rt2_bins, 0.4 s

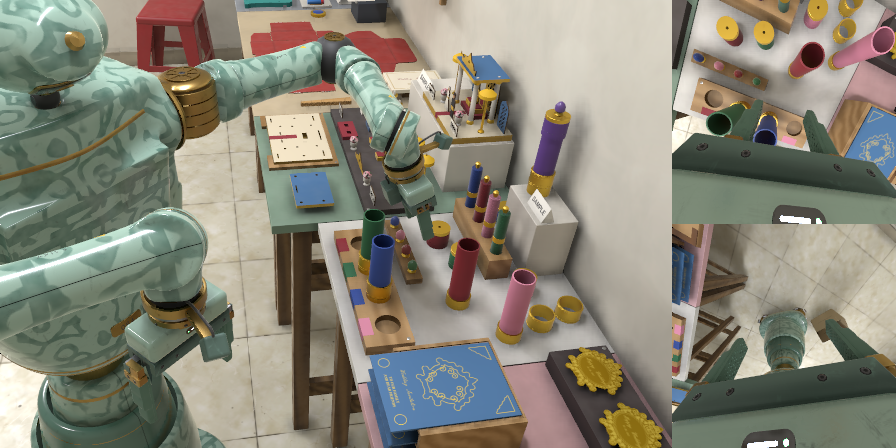R 434 -96 284, 0 0 -100, 0 -100 0, 110. L 427 450 203, 17 27 -95, 85 -53 0, 57. Base. Camera 885 -413 941, -47 63 -61, 78 62 4

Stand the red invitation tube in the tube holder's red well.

0 128 128 128 128 128 128 0 172 166 121 98 146 128 122 128 128 128
